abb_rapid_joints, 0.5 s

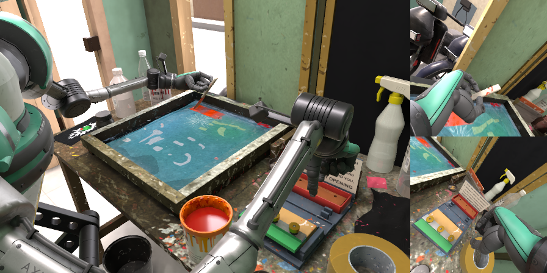R joints 59 38 -38 91 62 -75 -6, 599 -164 196, -1 1 -100, 78 62 0, 18, tips 15 23 124, 15 70 126, 6 43 74, -10 40 66, -22 39 59. L joints 22 44 11 58 117 -46 -10, 601 502 144, 55 -78 -31, -83 -55 -9, 4, tips 17 -33 107, 18 -60 108, 7 -45 62, -10 -43 56, -22 -42 51. Torso joints 223. Base. Camera 277 -567 597, 22 83 -51, 95 -30 -7
T_ROB_R: MoveAbsJ [58.6,38.2,-37.8,91.4,61.9,-75.1,-5.5], vmax, fine, tool0;
T_ROB_R: g_MoveTo 18.3;
T_ROB_R: Set_thumb [15.2,23.3,124.3];
T_ROB_R: Set_index [15.3,70.1,125.7];
T_ROB_R: Set_middle [6.1,43.1,73.6];
T_ROB_R: Set_ring [-9.8,40.3,65.9];
T_ROB_R: Set_little [-21.5,38.9,59.4];
T_ROB_L: MoveAbsJ [21.9,43.8,11.1,58.3,116.6,-46.1,-10.0], vmax, fine, tool0;
T_ROB_L: g_MoveTo 4.2;
T_ROB_L: Set_thumb [17.5,-33.2,106.9];
T_ROB_L: Set_index [18.2,-59.6,108.3];
T_ROB_L: Set_middle [6.7,-45.2,62.3];
T_ROB_L: Set_ring [-10.1,-43.3,55.8];
T_ROB_L: Set_little [-21.7,-41.7,51.1];
Set_torso [223.3];
Set_base [0.0,0.0,0.0];

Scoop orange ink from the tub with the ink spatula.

T_ROB_R: Set_thumb [15.0,23.4,124.3];
T_ROB_R: Set_index [15.2,69.8,125.7];
T_ROB_R: Set_middle [5.8,43.4,74.0];
T_ROB_R: Set_ring [-9.9,40.2,65.8];
T_ROB_R: Set_little [-21.0,38.9,59.1];
T_ROB_L: MoveAbsJ [23.0,40.2,5.6,65.1,111.4,-38.0,-3.7], vmax, fine, tool0;
T_ROB_L: g_MoveTo 0.0;
T_ROB_L: Set_thumb [18.8,-45.4,100.7];
T_ROB_L: Set_index [20.0,-47.6,101.2];
T_ROB_L: Set_middle [6.7,-44.4,63.0];
T_ROB_L: Set_ring [-10.2,-43.5,55.5];
T_ROB_L: Set_little [-21.9,-41.6,51.4];
Set_base [-0.1,0.1,0.0];
